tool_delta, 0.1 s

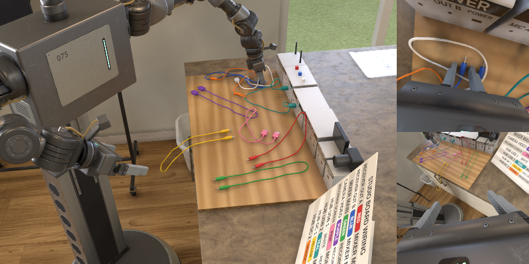R -211 671 763, 51 66 55, 74 0 -68, 110. L 224 1001 1634, 24 97 2, 8 0 -100, 28. Base. Camera 1028, -4 62 79, 100 6 0

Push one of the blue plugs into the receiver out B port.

R500500500 L499500500 B500500500
